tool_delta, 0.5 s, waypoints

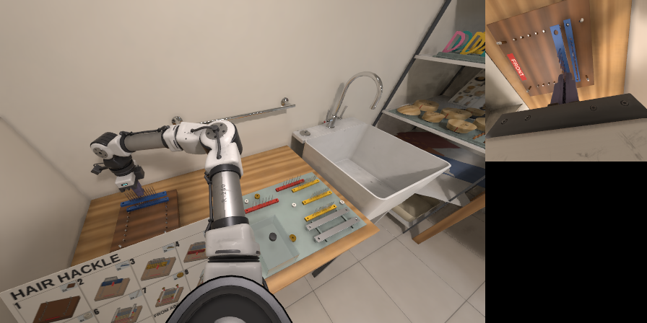R -403 511 397, 0 100 0, -34 0 94, 2. Base. Camera 1419, 0 66 75, 100 0 0

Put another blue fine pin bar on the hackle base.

R511503548499501500498 B500500500
